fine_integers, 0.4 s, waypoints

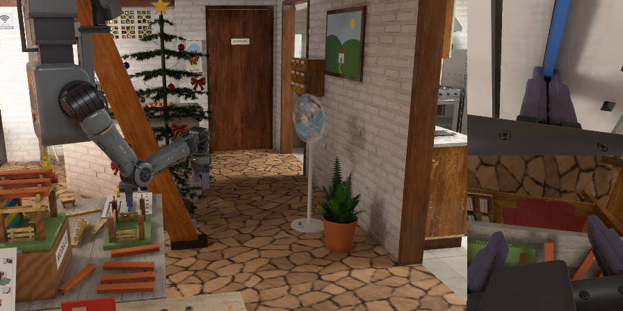R 534 -4 1080, 0 0 -100, 0 -100 0, 94. L 363 558 833, 0 0 -100, 95 -31 0, 7. Base. Camera -221 -1785 1692, 44 86 -25, 89 -46 -1
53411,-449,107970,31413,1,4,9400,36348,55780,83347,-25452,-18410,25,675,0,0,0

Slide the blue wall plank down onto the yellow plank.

53407,-447,107972,31413,1,4,9400,36446,53887,92748,-25451,-18406,25,0,14,10,0
